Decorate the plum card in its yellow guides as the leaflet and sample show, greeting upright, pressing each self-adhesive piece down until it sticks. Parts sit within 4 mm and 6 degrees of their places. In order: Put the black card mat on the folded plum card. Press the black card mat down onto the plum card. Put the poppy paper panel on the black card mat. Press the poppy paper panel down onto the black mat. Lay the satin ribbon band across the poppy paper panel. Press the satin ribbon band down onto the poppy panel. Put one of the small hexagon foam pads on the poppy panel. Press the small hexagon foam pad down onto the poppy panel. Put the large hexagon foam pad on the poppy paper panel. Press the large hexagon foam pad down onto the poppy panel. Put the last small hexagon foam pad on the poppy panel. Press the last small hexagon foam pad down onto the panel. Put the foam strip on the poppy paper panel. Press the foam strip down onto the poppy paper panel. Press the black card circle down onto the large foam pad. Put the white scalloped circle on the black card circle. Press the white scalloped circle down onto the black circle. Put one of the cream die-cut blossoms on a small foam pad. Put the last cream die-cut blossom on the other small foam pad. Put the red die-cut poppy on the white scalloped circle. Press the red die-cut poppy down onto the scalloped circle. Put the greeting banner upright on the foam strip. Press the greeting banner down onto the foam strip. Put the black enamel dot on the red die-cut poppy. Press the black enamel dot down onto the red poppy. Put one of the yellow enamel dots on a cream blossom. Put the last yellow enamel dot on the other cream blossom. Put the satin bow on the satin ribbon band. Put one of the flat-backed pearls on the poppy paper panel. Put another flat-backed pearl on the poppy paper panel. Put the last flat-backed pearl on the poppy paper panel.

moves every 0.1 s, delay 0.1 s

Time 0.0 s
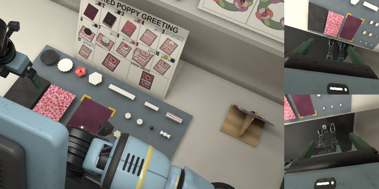C565 R467702289499600500592501460110e537663261 L409706358500600500591500460110e334667352

hold
R500496499e500502505 L500496499e502506505
R499488499501500500500e500502511 L500487498501500500500e505512510
R499480499e499497511 L500478499e507510510
R499475499501500500500e497492509 L500474499501500499500e509505508
R499475499e496489506 L500475499e509502504
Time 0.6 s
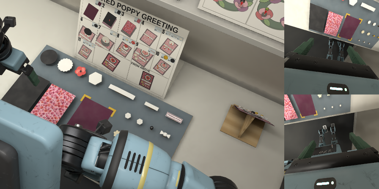C565 R467695288499600502591501460110e537663264 L409699357501600502592500460110e336670355

R500480500e497489502 L500481500e509500501
R501489502499500500500e498495502 L501491501499500501500e509504500
R501499503498500500500e499505505 L501501503498500501500e507508502
Re500507506 L501505502
hold
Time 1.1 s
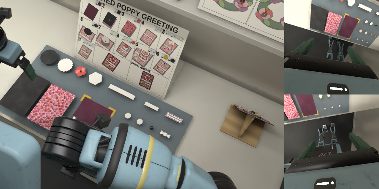C565 R467689289499600500591501460110e535659266 L409693358500600500592500460110e340672356

R499496499501500500500
hold
L500500500 B500501499
B499506496
B499514491
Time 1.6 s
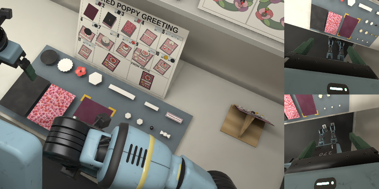C565 R467688289499600500591501459110e535660267 L409693358500600501591500460110e341672357

B498522485
B498526482
R498500501 B498526482
B498522485
B499514490
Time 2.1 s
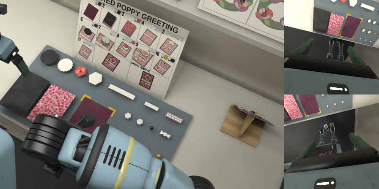C565 R457688290499600500589501454110e526660264 L404693362501600500589500455110e336672364

hold
hold
R503500499500500500460 L503500499500500500460 B500500500
R500500500500500500460 L500500500500500500460
R497500501500500500460 L497500501500500500460
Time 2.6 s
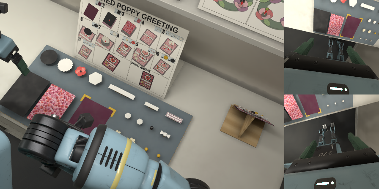C565 R457689290499600500588501453096e523660263 L404693362501600500588500453101e335672366

R498500500500500500460 L498500501500500500460
R501500499500500500460 L501500499500500500460
R502500500500500500460 L502500499500500500460
R500500500500500500460 L500500500500500500462
R499500500500500500469
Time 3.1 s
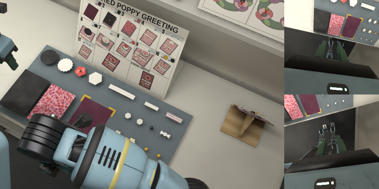C565 R456689290499600500588501453024e523660263 L403693362501600500588500453029e335673366

hold
hold
hold
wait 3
L501501501
L501503503501500500500
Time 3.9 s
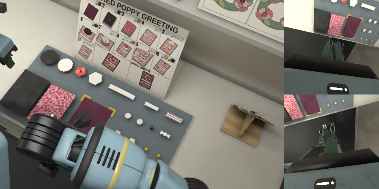C565 R456689290499600500588501453000e523660263 L403693363501600500588500453012e335673366

L500507506502500500500
L500512508502499500500
L500516511503499500500
L500518514504499500500e498514502
L500521516505499500500e497516502
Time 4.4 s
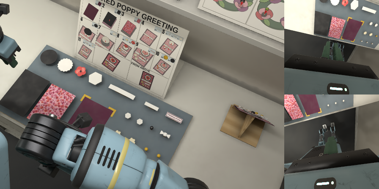C565 R456689290499600500588501453000e523660263 L403698366500600504589501454012e334675367

L499526517506500500500e495518502
L498529519506500500500e494520502
L497532521507500500500e493522501
L496533522508500501500e492522500
L493536521509501502500e491524499
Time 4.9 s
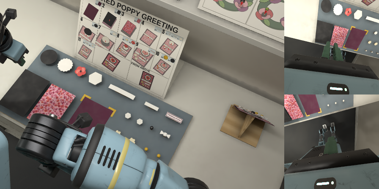C565 R456689290499600500588501453000e523660263 L403712376500599514589506455012e331685368

L492538521510501502500e490526499
L491538522511502502500e489527497
L489540521511503503500e488528495
L487539519512504504500e487527494
L484541517512504505500e485528493
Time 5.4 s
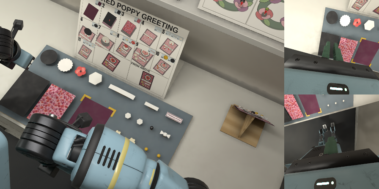C565 R456688290499600501588501453000e523660263 L398732388497595532587519455012e326699366

L483540515513505505500e484529491
L483537514513506505500e483527489
L482536510513508506500e482526487
L481533507514509507500e481525486
L481531504514509507500e481524484
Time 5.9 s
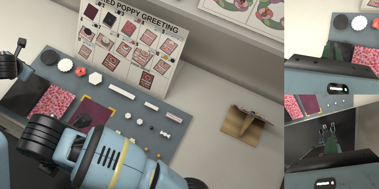C565 R456689290499600500588501453000e523660263 L389753395492584554580538453012e317714361

L481529501514510508500e480522483
L482524498514511508500e480519482
L483522493513512509500e479518481
L484518490513513509500e479516481
L486515488513513509500e479514480
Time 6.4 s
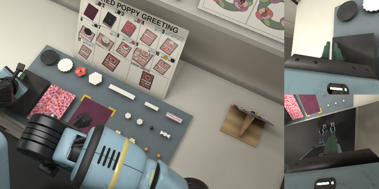C565 R456689290499600500588501453000e523660263 L379767395493566574562561451012e307725352

L484517483512513510500e479513479
L481519478510512511500e479510478
L480521472507512512500e479509479
R497499499 L498500499500500500500e500500500 B500500500
L500500505498497497500e505500504
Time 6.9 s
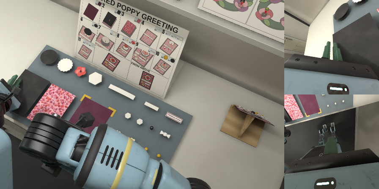C565 R457689290499600500588501453000e523660263 L376767390506543590542581459010e297730342

L502498507502499499503
hold
hold
R499503503
R499517517e499500502
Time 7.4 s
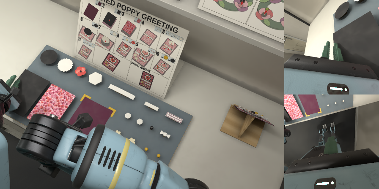C565 R456689290499600500588501453000e523660263 L376767391504544590545579459013e298730343

R500533531e498506508 L501501502500500499503
R500540538e496517518 L501501502500500499503
R499541539e495523522 L502501502499500499495
R499542539
R499542538 L501500502500500500500
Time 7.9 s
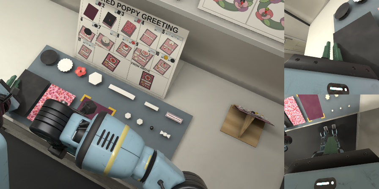C565 R456704305499600500588501453000e521666269 L376767391505544590545579459010e298730343

R498541538
R498540538
R499541539
R499542539501499499500 L500501500
R499542538
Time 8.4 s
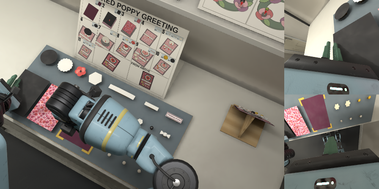C565 R455726325499600500588501453000e516679280 L376767391505544590545579459010e298730343

R498541538
R499540538
R499541539
R499541539
R498539536
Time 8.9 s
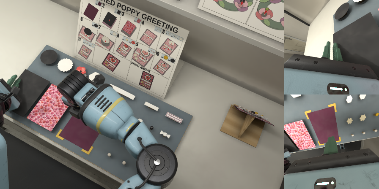C565 R454748346500600500588500453000e506691291 L376767391505544590545579459010e298730343

R499524522
R499509508
R500500502
hold
L500499500500500500503
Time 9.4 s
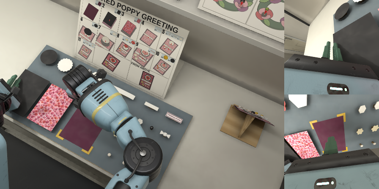C565 R454758356500600500588500453000e500697295 L376767391505544590545579459010e298730343

L501491501500500500503
L502482500500501500500
L499478489503505503500
L496482476505510506500
L495493469508513507500
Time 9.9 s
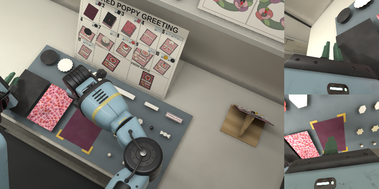C565 R454758356500600500588500453000e500697295 L377761390507543590542581458013e297728343

L495503469511513508500
L496508469512513508500
L496508469512513508500
L496508469512512508500e490500491
L496507468511512508500
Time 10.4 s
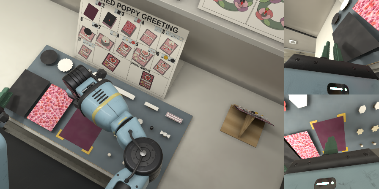C565 R454758356500600500588500453000e500697295 L374761373523528593520592467013e289726337

L496505469511513508500
L495505468510513508500
L494506467509513508500
L495507469508512508500
L497505481505507505500
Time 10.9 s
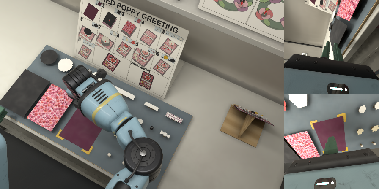C565 R454758356500600500588500453000e500697295 L372765356542516590499599483013e283725331

hold
hold
hold
L500500500
hold
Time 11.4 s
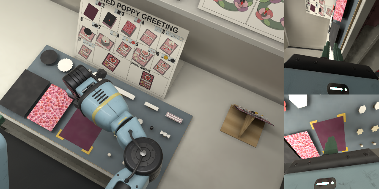C565 R454758356500600500588500453000e500697295 L371766351546514588494599488013e282725330

L503505504500501500500
L509513512
L512515518
L512511519
L510505518
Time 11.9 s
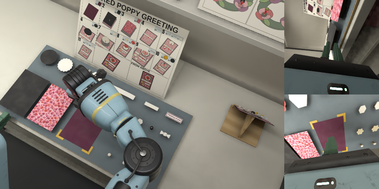C565 R454758356500600500588500453000e500697295 L375770356547513587494599488013e285728331

L509502517e506500509
L507500513
L504500506
hold
hold
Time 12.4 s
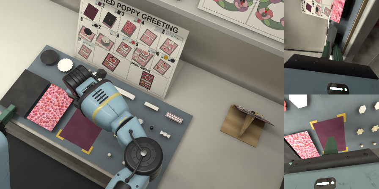C565 R454758356500600500588500453000e500698295 L378771363547514587494599488013e287728334

hold
L500500500500500500497
hold
hold
L500500500500500500497
hold
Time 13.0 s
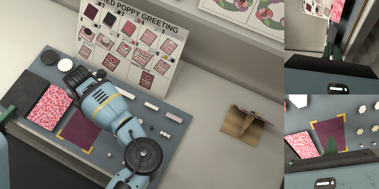C565 R454758356500600500588500453000e500698295 L378771362547514587494599488010e287729334

L500500500500500500497
hold
hold
hold
hold
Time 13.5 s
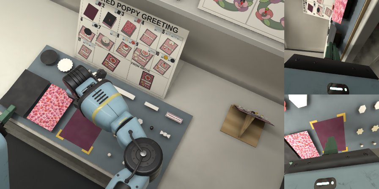C565 R454758355500600500588500453000e500698295 L378770363547512587495599489000e287728334

L499496500499500500500
L499482499502500499500
L502474497504500498500
L508481494503500498500
L520491489
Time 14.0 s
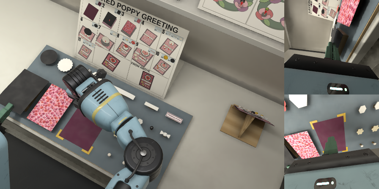C565 R454758356500600500588500453000e500698295 L379763362547508588497600493000e286727334

L534497483501500500500
L543499480e538538503
L546499478e544538501
L546499478e546536498
L545500477e546534494
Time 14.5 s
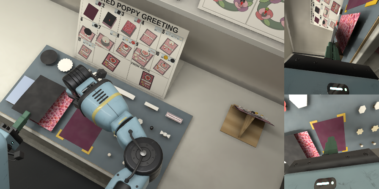C565 R454758356500600500588500453000e500697295 L399762352547507588497600494000e302743335

L545500478e547531492
L545499478e548527490
L545499478e549523488
L545499478500501500500e548519486
L545501478e548516484
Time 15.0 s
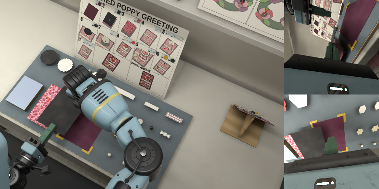C565 R454758356500600500588500453000e500698295 L423762341547507588497600494000e328759330

L545504478e547513482
L535509482499500500500e535509484
L517515491496500502500
L503518498495501503500
L499515500496501502500
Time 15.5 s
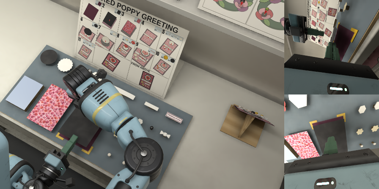C565 R454758356500600500588500453000e500698295 L440766333547511588495599490000e348765322

L499510500
hold
hold
hold
R502514506 L500501503500499500500
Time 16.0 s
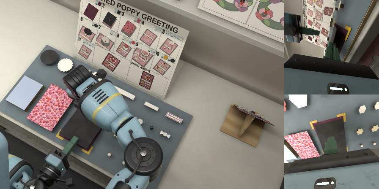C565 R454758356500600500588500453000e500698295 L440770333547513587494599488000e347765322

R503529512 L501502505
R503536515 L501503504
R503533514
R502525508 L499501501
R501516503e496505501
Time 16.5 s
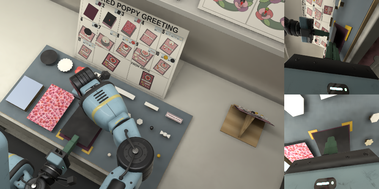C565 R455773362500600499588500453000e495705297 L440771334546513588494599488000e347765322

R501509501
R500506500
R500504500
hold
L500500499
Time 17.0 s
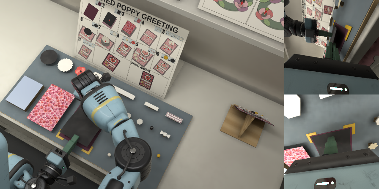C565 R455776362500600500588500453000e493707298 L440771335547513588494599488000e346765322

hold
L500500499500499500512
hold
hold
hold
